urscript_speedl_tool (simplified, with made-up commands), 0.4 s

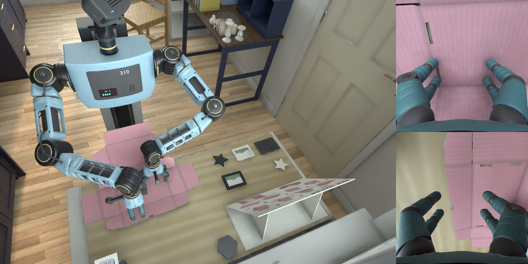R -170 950 388, -1 100 2, -35 -2 94, 70, tips 18 -43 131, 19 43 131, -19 43 131, -19 -43 131. L -120 1023 550, 0 100 0, -94 0 -34, 80, tips 18 48 132, 19 -48 131, -19 -48 131, -19 48 131. Base. Camera 1051, 6 77 63, 100 -8 0

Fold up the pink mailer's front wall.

right: speedl(in_tool([-0.003, -0.030, 0.128, -0.38, 0.00, -0.09]), a=5)
right: rq_move(95)
right: set_thumb([0.000, 0.000, 0.000])
right: set_index([0.000, 0.000, 0.000])
right: set_middle([0.000, 0.000, 0.000])
right: set_ring([0.000, 0.000, 0.000])
left: speedl(in_tool([0.000, 0.000, 0.000, 0.00, 0.00, 0.00]), a=5)
left: rq_move(117)
left: set_thumb([0.000, -0.019, 0.001])
left: set_index([0.000, 0.018, 0.000])
left: set_middle([0.000, 0.017, -0.002])
left: set_ring([0.000, -0.016, 0.000])
set_base([0.000, 0.000, 0.000])
